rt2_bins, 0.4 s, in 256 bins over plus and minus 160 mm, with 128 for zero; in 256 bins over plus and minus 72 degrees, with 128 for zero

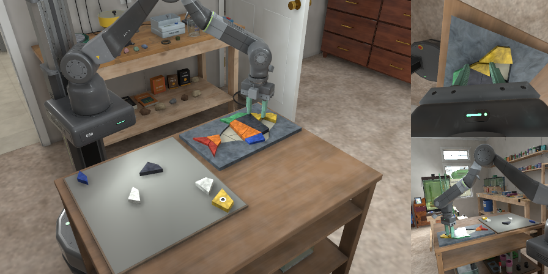R 516 447 35, -1 0 -100, 94 33 0, 46. Base. Camera 1300 -426 719, -65 52 -56, 64 77 -3

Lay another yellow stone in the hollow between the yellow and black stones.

0 128 128 128 128 128 128 115 128 128 128
